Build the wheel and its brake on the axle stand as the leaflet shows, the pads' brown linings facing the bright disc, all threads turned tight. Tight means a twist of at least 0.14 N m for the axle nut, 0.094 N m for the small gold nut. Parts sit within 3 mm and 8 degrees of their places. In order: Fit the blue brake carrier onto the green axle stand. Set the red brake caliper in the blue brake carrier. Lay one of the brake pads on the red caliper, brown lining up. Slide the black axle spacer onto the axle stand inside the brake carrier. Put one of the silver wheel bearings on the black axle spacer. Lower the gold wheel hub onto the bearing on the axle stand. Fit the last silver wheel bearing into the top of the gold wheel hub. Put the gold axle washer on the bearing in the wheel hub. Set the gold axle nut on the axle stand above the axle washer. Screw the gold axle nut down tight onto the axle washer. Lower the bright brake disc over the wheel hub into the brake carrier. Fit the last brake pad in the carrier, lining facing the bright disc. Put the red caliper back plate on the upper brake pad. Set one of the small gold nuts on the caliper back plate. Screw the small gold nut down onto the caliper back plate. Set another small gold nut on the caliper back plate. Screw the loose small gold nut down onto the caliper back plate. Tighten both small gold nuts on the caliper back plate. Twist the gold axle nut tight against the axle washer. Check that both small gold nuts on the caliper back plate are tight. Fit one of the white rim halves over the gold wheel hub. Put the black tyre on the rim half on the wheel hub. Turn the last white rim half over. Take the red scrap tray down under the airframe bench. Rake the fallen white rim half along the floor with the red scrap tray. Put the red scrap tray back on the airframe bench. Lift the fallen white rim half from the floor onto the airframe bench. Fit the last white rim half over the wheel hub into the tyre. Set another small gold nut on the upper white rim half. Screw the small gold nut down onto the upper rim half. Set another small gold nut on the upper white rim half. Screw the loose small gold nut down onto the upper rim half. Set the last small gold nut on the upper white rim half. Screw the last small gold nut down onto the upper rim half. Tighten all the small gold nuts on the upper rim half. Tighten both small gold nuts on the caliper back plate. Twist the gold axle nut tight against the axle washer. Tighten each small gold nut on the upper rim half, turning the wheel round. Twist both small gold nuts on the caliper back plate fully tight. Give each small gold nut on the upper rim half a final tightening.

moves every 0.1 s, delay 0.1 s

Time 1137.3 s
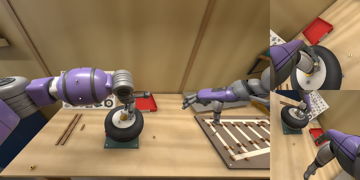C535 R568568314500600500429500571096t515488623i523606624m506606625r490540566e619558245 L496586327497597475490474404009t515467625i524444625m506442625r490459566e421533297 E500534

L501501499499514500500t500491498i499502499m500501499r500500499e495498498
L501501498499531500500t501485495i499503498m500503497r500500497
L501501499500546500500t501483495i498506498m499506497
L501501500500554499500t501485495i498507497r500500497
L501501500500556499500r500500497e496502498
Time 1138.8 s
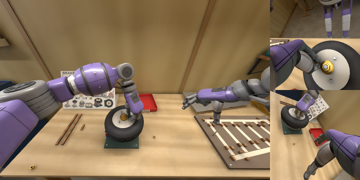C535 R568568314500600500429500571096t515488623i523606624m506606625r490540566e620558245 L496586327486597521444474579003t518462623i524444626m505444626r490458556e431537300 E500534

L500501500500534501500
L501501500500514501500
hold
L501501501500500500500
hold
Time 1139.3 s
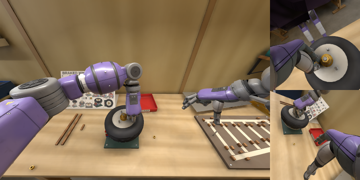C535 R568568314500600500429500571096t515488623i523606624m506606625r490540566e620558245 L496586327497597526489474596003t518462623i524444625m505444626r490457556e438536302 E500534

Lt499492498i498506498m500505497
L501501501500498500500t500497499i499502499m500502499
L501501501500496500500t500501500i500499500m500499500
L501501500500493500500i500499500m500499500
L501501500500488500500t500502500i500498500m500498500
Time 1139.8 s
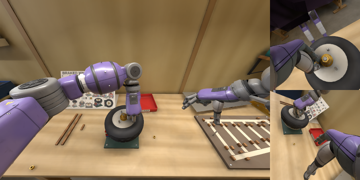C535 R568568314500600500429500571096t515488623i523606624m506606625r490540566e620558245 L496586327497597526487474596005t518463624i524443626m505443626r490457556e437536302 E500534

L502500501500471500500t500502500i500497500m500497500e489499497
L503499501500453500500t500504500i500495500m500496500
L503498501500444500500t500503500
L501498501500444500500t500501500i500498500e474499492
L500498502500443500500t500499500m500499500r500500501
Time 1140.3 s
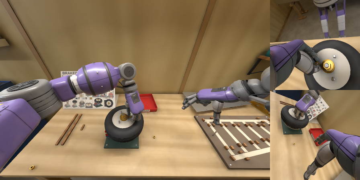C535 R568568314500600500429500571096t515488623i523606624m506606625r490540566e619558245 L497586327483597519436474572014t518467624i524438625m505438626r490457556e431537300 E500534

L500499502500444499500t499500500i500499500r500502505
L501500501500444499500t498502501m501499500r500503506e478494491
L500500501500443499500i499500500r500502506
L500500502500444500500r500500505
L499501502499443500500t499501500
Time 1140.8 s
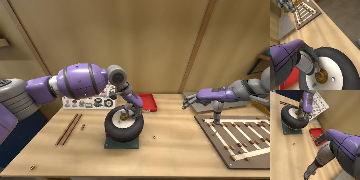C535 R568568314500600500429500571096t515488623i523606624m506606625r490540566e619558245 L496585327474597496405474483017t516468624i524437625m506437626r490460562e419534295 E500534

L499501501500443499500r500500503e498493499
L499502501500443499500
L499502501500444500500
L499503500500447500500e514498507
L499502500500465500500
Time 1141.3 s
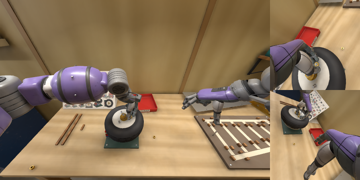C535 R568568314500600500429500571096t515488623i523606624m506606625r490540566e620558245 L497586327491597476465474410017t515469625i523438625m506437626r490460566e419531296 E500534

hold
hold
Li501498501
Lt500497500i501501501m500503500
L500502500499502500500t500495500i500504500m500505500
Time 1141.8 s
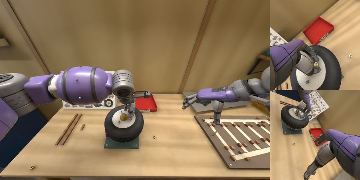C535 R568568314500600500429500571096t515488623i523606624m506606625r490540566e619558245 L497586327499597475494475403016t515469624i524439625m506437625r490460566e422531297 E500534

L500502500499503500500t500495500i500505500m500506500
L500501499499504500500i500505500m500505500
L500501499500505500500t500500499i500504500m500501499
L501501499500509500500t500495498i500501499m500502498
L501501500499515500500t500489497i499502499m500504498r500499498
